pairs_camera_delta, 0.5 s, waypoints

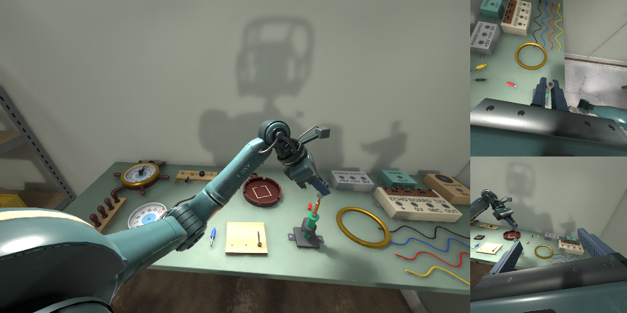R 438 151 111, -1 -49 87, 93 -33 -18, 110. L 235 84 484, 70 66 27, -19 54 -82, 11. Base. Head 28 34. Camera 565, 0 -83 -55

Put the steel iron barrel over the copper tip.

R: position x=+0 y=+0 z=+0 | L: position x=+1 y=+7 z=+4 rotation rx=+0.0 ry=+0.0 rz=+0.0 grip=-11 | base forward=+0 left=+0 turn_left=+0.0
